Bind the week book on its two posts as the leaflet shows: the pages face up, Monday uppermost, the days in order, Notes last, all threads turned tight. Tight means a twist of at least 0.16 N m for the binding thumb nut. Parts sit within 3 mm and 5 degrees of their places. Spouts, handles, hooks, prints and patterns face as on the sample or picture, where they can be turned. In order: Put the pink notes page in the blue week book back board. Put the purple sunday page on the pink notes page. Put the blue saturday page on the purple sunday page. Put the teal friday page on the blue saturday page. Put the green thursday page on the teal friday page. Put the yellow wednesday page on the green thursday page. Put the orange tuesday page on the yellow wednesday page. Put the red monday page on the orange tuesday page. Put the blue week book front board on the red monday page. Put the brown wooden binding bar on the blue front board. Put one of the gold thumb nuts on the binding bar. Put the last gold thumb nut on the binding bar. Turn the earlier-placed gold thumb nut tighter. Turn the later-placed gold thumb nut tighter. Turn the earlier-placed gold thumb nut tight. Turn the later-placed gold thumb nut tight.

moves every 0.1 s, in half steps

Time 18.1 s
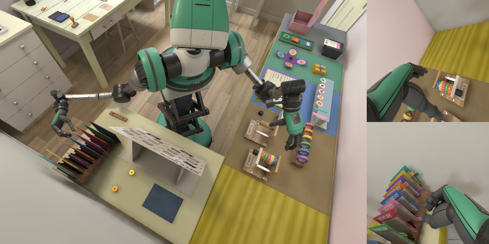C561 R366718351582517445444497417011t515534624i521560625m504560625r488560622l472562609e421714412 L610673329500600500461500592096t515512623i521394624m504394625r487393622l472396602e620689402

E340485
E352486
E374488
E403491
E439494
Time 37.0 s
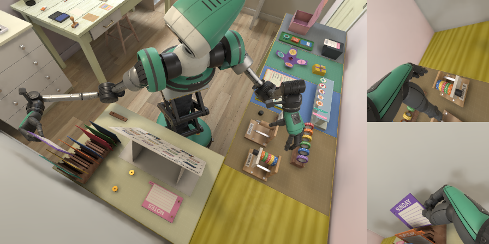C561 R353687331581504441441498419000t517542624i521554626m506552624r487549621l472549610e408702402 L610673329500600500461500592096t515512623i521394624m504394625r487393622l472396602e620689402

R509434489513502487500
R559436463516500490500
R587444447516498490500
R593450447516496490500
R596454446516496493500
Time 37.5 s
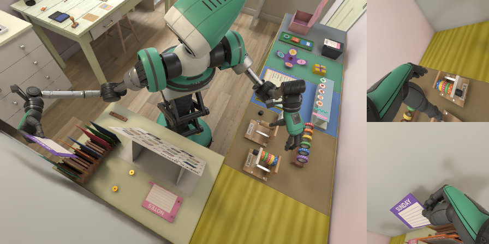C561 R367673322581504442442513420000t517542624i521554626m506552624r487549621l472549610e410704405 L610673329500600500461500592096t515512623i521394624m504394625r487393622l472396602e620689402

R597458448516496493500
R599464449518496491500e501500514
R600470450519498492500
R605478454520498491500
R608488457520498491500
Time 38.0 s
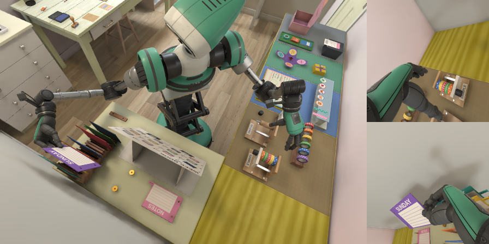C561 R393665309583508445446530422000t517542624i521554626m506552624r487549621l472549610e410704408 L610673329500600500461500592096t515512623i521394624m504394625r487393622l472396602e620689402

R608500459523498491500t503537477m499490495
R609512465526500490500
R607526471529500490500
R602540473530500488500
R596554475531498487500
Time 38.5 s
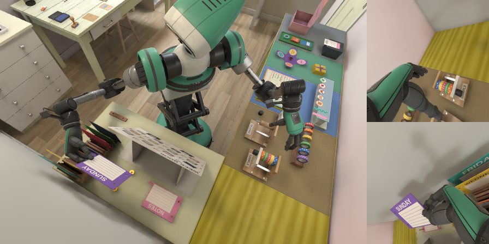C561 R423671300585514449450555433000t517542623i521554626m506552625r487549621l472549610e408701409 L610673329500600500461500592096t515512623i521394624m504394625r487393622l472396602e620689402

R590564475533498485500
R581572471534498484500e483480489
R573576467534498484500
R564580462535496482500t503536478i497474486
R559578460536496481500
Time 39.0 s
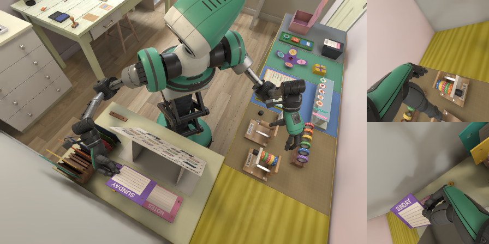C561 R443690291588515456462579452000t517542623i522554626m506552625r487549621l472549610e405697405 L610673329500600500461500592096t515512623i521394624m504394625r487393622l472396602e620689402

R556574460537496484500
R557570462537498486500
R563562464537498489500
R571556467540500492500
R576552474539502496500
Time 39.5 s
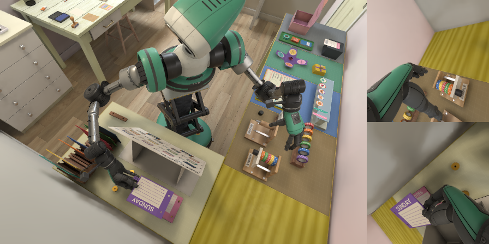C561 R458706283591518463472594478000t517542623i522554626m506552625r487549621l472549610e401689388 L610673329500600500461500592096t515512623i521394624m504394625r487393622l472396602e620689402

R572548479535504498500e491438426
R553542486526502500500
R532532493514502501500
R514518499507500501500
hold
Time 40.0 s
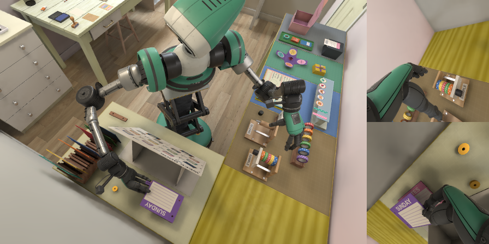C561 R470716280590526466472596498000t517542623i522554626m506552625r487549621l472549610e400679376 L610673329500600500461500592096t515512623i521394624m504394625r487393622l472396602e620689402

R500498500500500500500
hold
Rt502536478i497473486r501495498
R500500500
R499506502494500501500
R497510503492502501500
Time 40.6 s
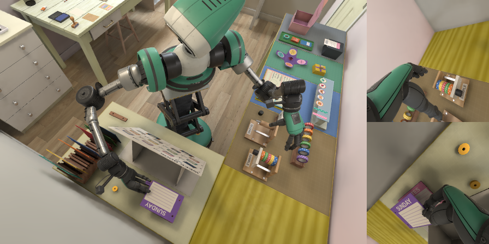C561 R470716280590526465472596498000t517542623i521554626m506552625r487549621l472549610e400679376 L610673329500600500461500592096t515512623i521394624m504394625r487393622l472396602e620689402

R497514503492502501500
R500516503494502501500
R502520501
R500518500
R498514499
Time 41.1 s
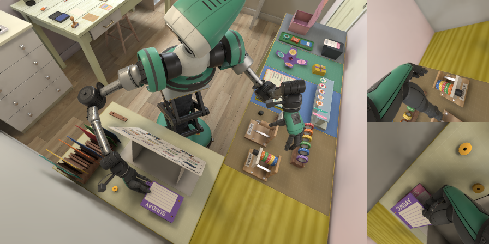C561 R469721280590524463471596493000t517542623i521554626m506552625r487549621l472549610e400682378 L610673329500600500461500592096t515512623i521394624m504394625r487393622l472396602e620689402

R499514502
hold
R500502500
hold
hold
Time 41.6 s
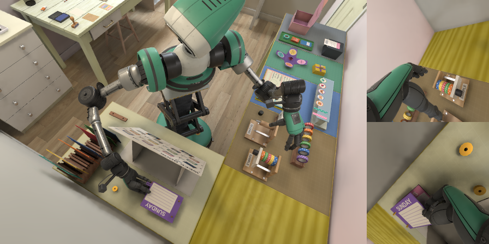C561 R469722280590524463471596493000t517542623i521554626m506552625r487549621l472549610e400682378 L610673329500600500461500592096t515512623i521394624m504394625r487393622l472396602e620689402

R500500500500500503500t500528485i498479489m499493496r501496499
R502502501499500504500t500510496i499493497m499498499r500499500
R502504501501500506500t500499500i500501500m500501500r500501500l500501500
R502506501501500506500t500499500r500502500l500502500
R501506498502500507500t500499500i500502500m501502500r500503500l500503500
